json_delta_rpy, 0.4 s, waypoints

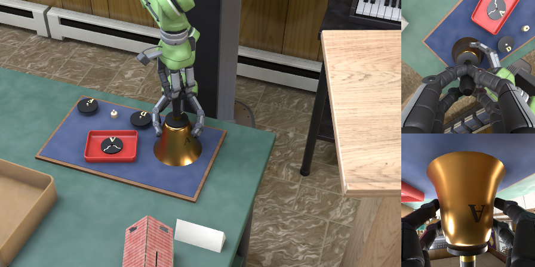R 596 -77 72, 81 -5 -58, 6 100 0, 79, tips 19 -49 147, 18 46 146, -18 40 147, -18 -43 147. L 596 -79 209, 0 0 -100, -88 -47 0, 0, tips 19 3 145, 18 -6 146, -18 -5 146, -18 4 147. Base. Camera 1614 -53 1065, -71 2 -70, 2 100 1

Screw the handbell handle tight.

{"right": {"position": {"x": -1.2, "y": -0.3, "z": -0.7}, "rotation": {"roll": -0.1, "pitch": -0.2, "yaw": 0.0}, "grip": 0.51, "thumb": {"thumb_x": 0.0, "thumb_y": 21.1, "thumb_z": -1.0}, "index": {"index_x": 0.0, "index_y": -34.8, "index_z": -6.1}, "middle": {"middle_x": 0.0, "middle_y": -26.5, "middle_z": -5.2}, "ring": {"ring_x": 0.0, "ring_y": 30.9, "ring_z": -6.0}}, "left": {"position": {"x": 0.3, "y": 0.1, "z": 0.1}, "rotation": {"roll": 0.1, "pitch": 0.1, "yaw": 11.8}, "grip": 0.10, "thumb": {"thumb_x": -0.2, "thumb_y": 11.7, "thumb_z": 1.2}, "index": {"index_x": 0.0, "index_y": -7.9, "index_z": 0.0}, "middle": {"middle_x": 0.0, "middle_y": -9.0, "middle_z": 1.0}, "ring": {"ring_x": 0.0, "ring_y": 10.4, "ring_z": 0.0}}, "base": {"forward": 0.4, "left": 0.0, "turn_left": 0.0}}
